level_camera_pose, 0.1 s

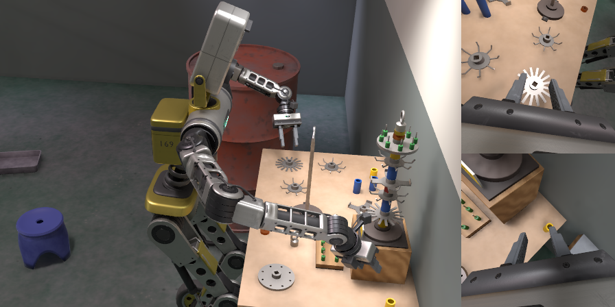R 386 1053 1155, 56 79 24, 71 -31 -63, 43. L 243 1118 1939, 9 69 -72, -99 1 -12, 44. Base. Camera 1205, 0 52 86, 100 -1 0
R596763539556579524571469437043 L561779735509569428401501488044 B500500500

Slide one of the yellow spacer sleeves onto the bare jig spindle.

R599766537559577523562474426043 L561783735510569428401500487044
